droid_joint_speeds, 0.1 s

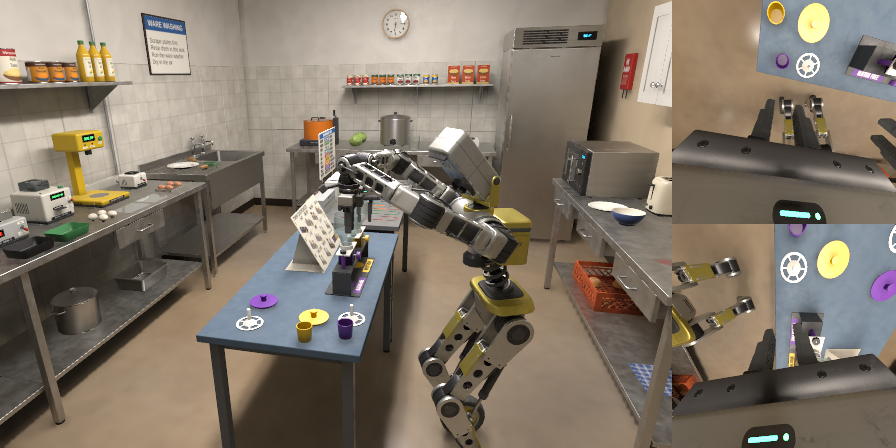R joints 128 14 -102 75 -54 98 150, 444 -39 379, 0 0 -100, 100 -2 0, 26. L joints 120 19 -92 58 111 -110 -154, 509 129 402, 0 0 -100, -29 -96 0, 26. Torso joints 368. Base. Camera 598 1493 875, -3 -95 -32, -100 4 -2

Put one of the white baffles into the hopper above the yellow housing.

[-0.36, -0.03, -0.18, 0.25, -0.26, -0.48, 0.12, 0.58, 0.00, 0.00, 0.00, 0.00, 0.00, 0.00, 0.00, 0.76, 0.000, 0.000, 0.000, 0.00]
